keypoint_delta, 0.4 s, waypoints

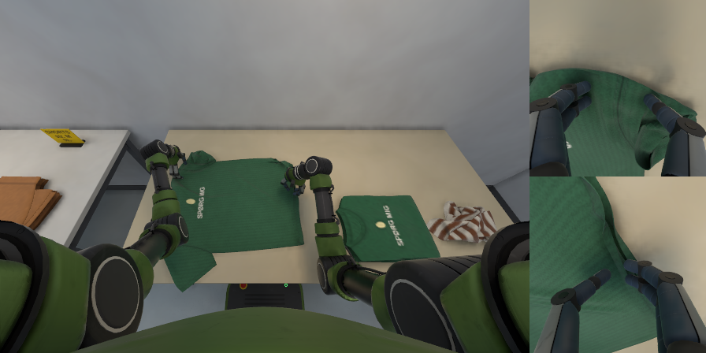R 128 765 412, 0 100 0, 92 0 -39, 18, tips 0 -18 145, 12 17 147, -12 17 146. L -427 787 544, 0 100 -1, 9 1 100, 73, tips 0 46 145, 12 -45 147, -12 -45 146. Base. Head 0 57. Camera 1606, 0 84 54, 100 0 0

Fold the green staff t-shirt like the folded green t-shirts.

R499514500497500502505499499t500500500i500500499m500500500 L500502499500499497501500506t500500500i500501500m500500500 B500500500 E499500
